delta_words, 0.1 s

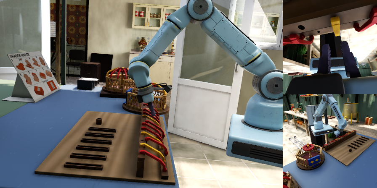R 70 293 998, 37 93 -1, 3 0 100, 20. Base. Camera 393, 2 21 98, 100 -7 0

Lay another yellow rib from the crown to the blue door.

R left 1 down 15 away 9 tipaway 0 B500500500
